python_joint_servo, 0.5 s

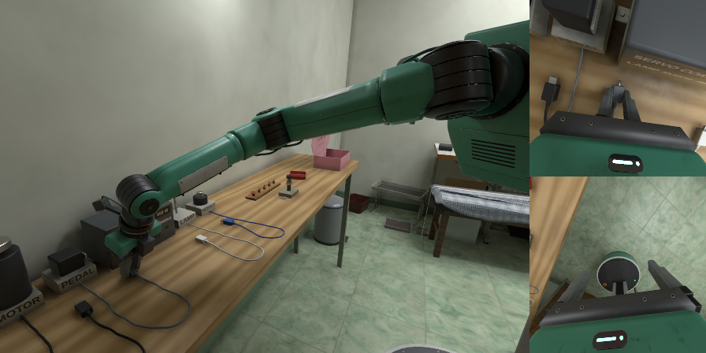R joints 94 30 -84 100 -85 98 -109, 571 -90 1109, 0 0 -100, 0 -100 0, 110. L joints 70 38 116 75 122 67 106, 255 888 820, 22 26 -94, 77 -64 0, 19. Torso joints 677. Base. Camera -331 712 1216, 92 -24 -30, -25 -97 0
right.servo_j([1.649, 0.518, -1.460, 1.739, -1.479, 1.706, -1.910])
right.gripper.move(0.110)
left.servo_j([1.224, 0.659, 2.016, 1.306, 2.135, 1.171, 1.847])
left.gripper.move(0.019)
torso.move(0.677)
base.move(0.000, 0.000, 0.000)

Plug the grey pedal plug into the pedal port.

right.servo_j([1.649, 0.520, -1.460, 1.740, -1.479, 1.705, -1.911])
left.servo_j([1.288, 0.604, 1.963, 1.403, 2.120, 1.207, 1.821])
left.gripper.move(0.000)
